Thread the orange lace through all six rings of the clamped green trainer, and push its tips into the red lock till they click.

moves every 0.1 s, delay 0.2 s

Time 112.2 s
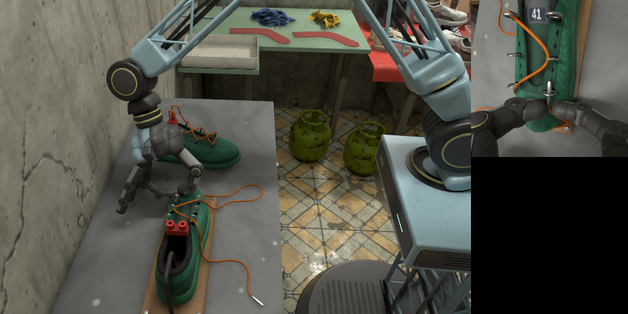C540 R472654402528590466404528495004t500485658i530624657m500512660r470625657e546524430

Rt500504500
Rt500505500m500494500
Rt500505499
Rt500505499
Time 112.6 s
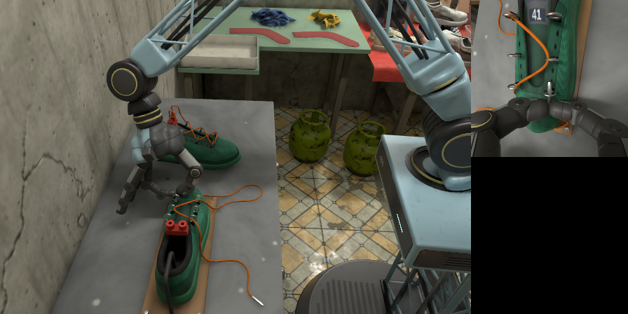C540 R472654402528590466404528495000t500488659i530624657m500509661r470625657e546524430

R500500498t500503498i500499501m500495497r500499501
R500499496t500504497i500496504m500492495r500496504
R500498494t500505496i500494505r500494505
R500497494i500492506r500493506
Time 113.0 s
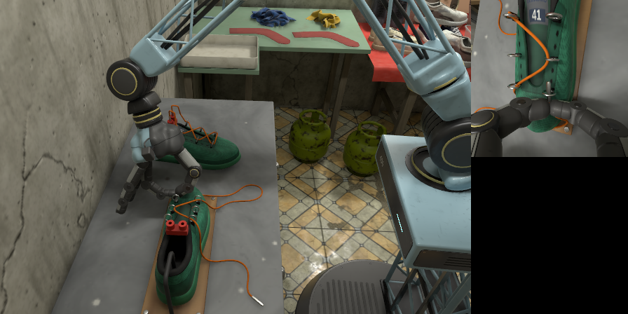C540 R472654402528590466404528495000t500489660i530624657m500508662r470624657e546524430

R500497495t500504497i500492506m500493496r500494504
Ri500492506
Rt500505497i500493505m500492496r500499500
Ri500492505m500491495r500501499
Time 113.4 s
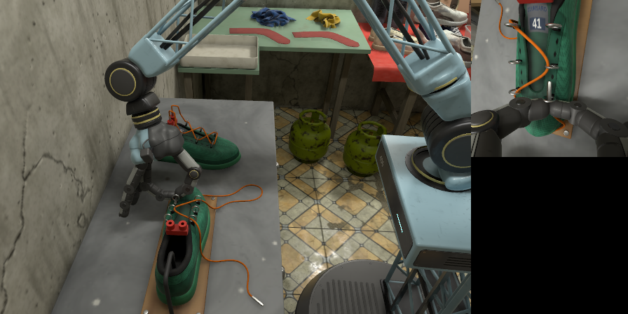C540 R472653400528590466404528495000t500489660i530615664m500508662r470613666e546523429

Rt500506496i500492505r500501499
Rt500504496i500496503m500493495r500503498
Rt500497498i500507496m500502497r500508494
Rt500488498i500516489m500512498r500517487
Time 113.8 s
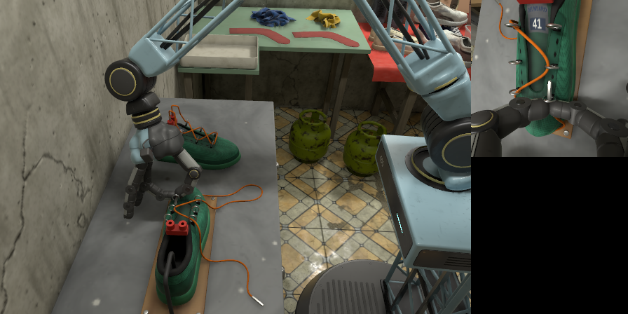C540 R472653400528590466404528495000t500489660i530606670m500508662r470607671e546523429

Rt500486500i500515489m500516499
Rt500486500i500511491m500516500
Rt500492500i500506495m500508500r500505496
Rt500497499m500502500r500503497
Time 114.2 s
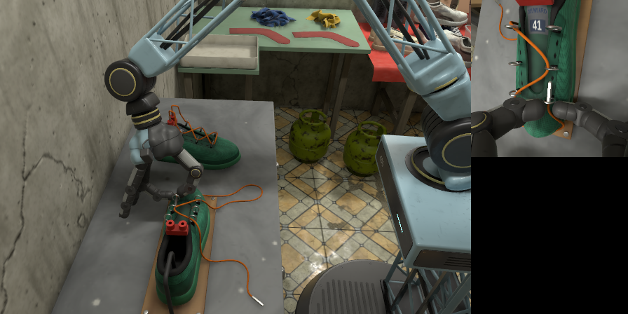C540 R472653399528590466404528494019t500478658i530620661m500520660r470621661e546523429

hold
R500499498503500499500
R500499493508500499500t500501501
R500498488512500500500
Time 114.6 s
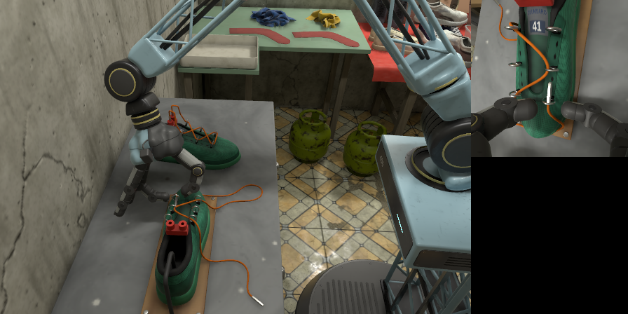C540 R472653399529590467404529495028t500473657i530625657m500524660r470624658e546523428

R500498487514499500500
R500498491511499499500
R499500495506500500500
hold
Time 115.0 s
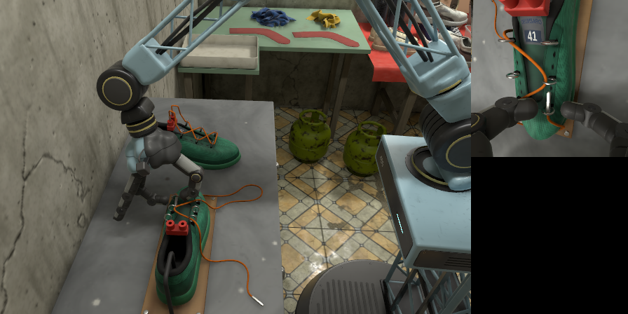C540 R472652395530594483405530499027t500474658i530625657m500524660r470624657e546522418

R501499501500500500500
hold
R500500500
Rt500503500m500497501
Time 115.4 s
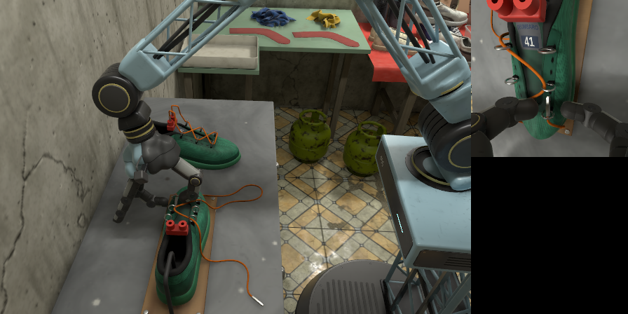C540 R472652395530594485405530501027t500474658i530625657m500524660r470624657e546522418

R501499500t500505500m500495501
Rm500495500
Rt500504500m500494500
Rt500503500m500494500
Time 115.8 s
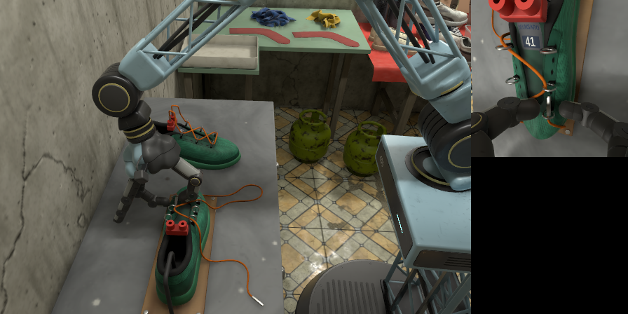C540 R472652395530594485405530501020t500478658i530625657m500520661r470624657e547522418

Rt500503500m500495500
Rt500504500m500494500
Rt500504500m500494500
Rt500504499m500494499
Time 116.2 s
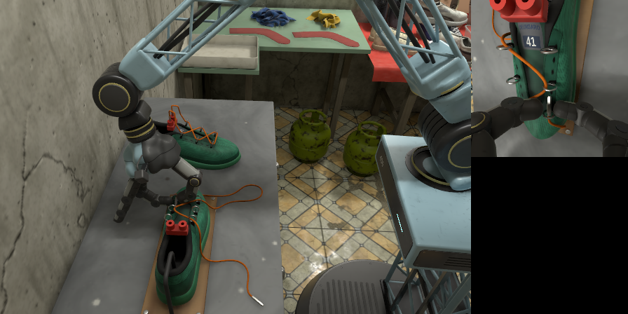C540 R472652395530594485405530501010t500481659i530625657m500514660r470624657e547522418

Rt500505499m500495499
hold
Rt500504500
Rt500504500
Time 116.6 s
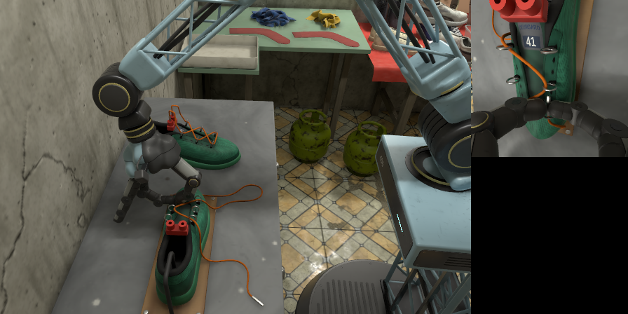C540 R472652395530594485405530501000t500486658i530625657m500508660r470624657e547522418

Rt500500499m500498499
Rt500502497i500497503m500494496r500495504
Rt500504496i500493506m500490494r500493506
R500499498499500500500t500506496i500491508m500490494r500492506
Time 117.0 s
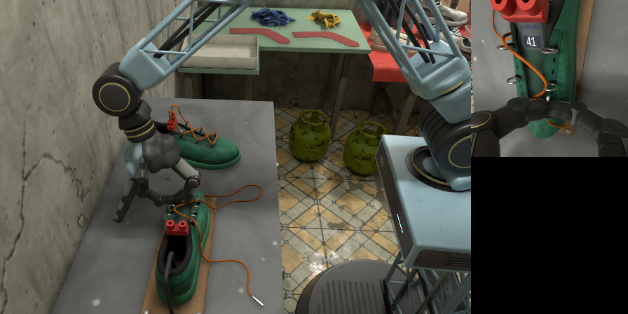C540 R472652395530594485405530501000t500486658i530624657m500508660r470623658e547522418

R500497495498500500500i500492506r500492506
R500497493497500500500t500505497i500492506m500493497r500492506
R500499493497500500500t500503498i500493505m500496498r500492505
R500500494497500500500i500498501m500495498r500492505
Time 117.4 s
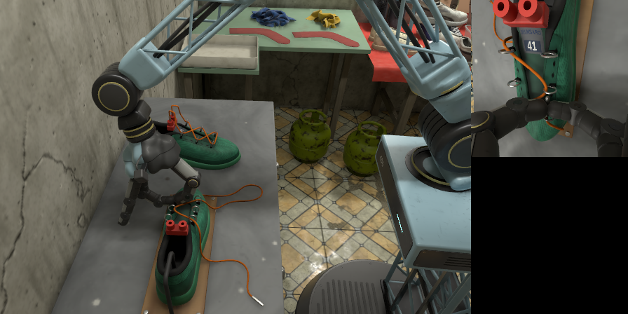C540 R472651393530594483405530500000t500486658i530611668m500507659r470614666e547522418

Rr500492505
Rt500504498m500494497r500492505
Rm500495497r500492504
Rm500494497r500493503
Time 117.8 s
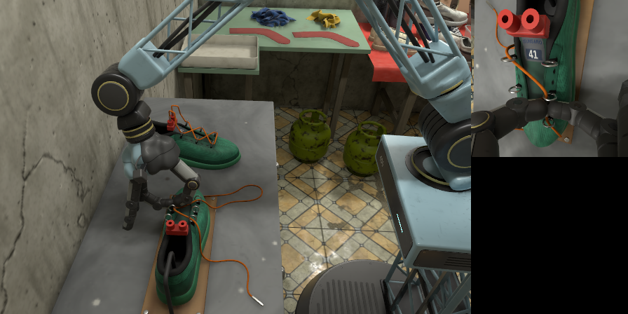C540 R472651391530593480405530499000t500486658i530604673m500507660r470604672e546522419

Rt500503498i500503498m500496498r500498501
Rt500499499i500513491m500502499r500511494
Rt500496500i500520485m500508500r500522487
Rt500494500i500517487m500510501r500521486
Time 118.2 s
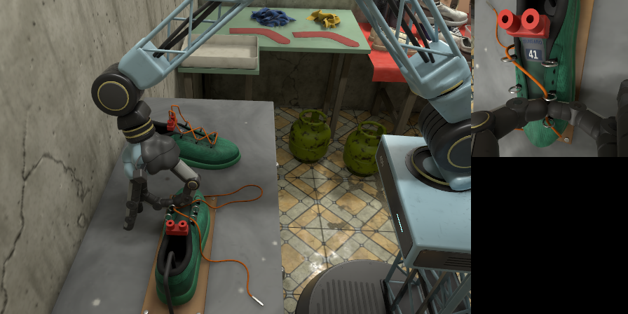C540 R472651391530593480405530499000t500486658i530605672m500507659r470601673e546522419

Ri500509492r500515488
Ri500505496
Rt500499500i500505496m500502500r500505496
hold
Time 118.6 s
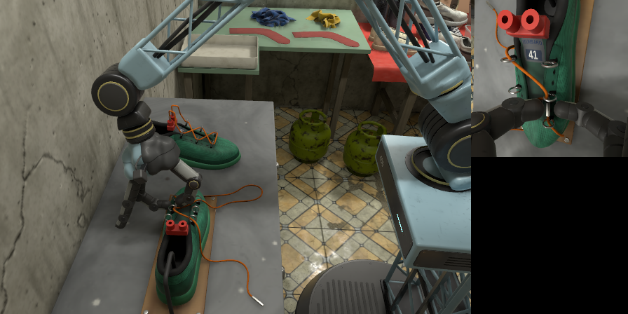C540 R472651391530593480405530499013t500480658i530617663m500517660r470619662e546522419

R500499502503500500500i500505495
R501500504507500500500r500504496
R501501505508500500500i500503497
R501502507i500505496r500503497
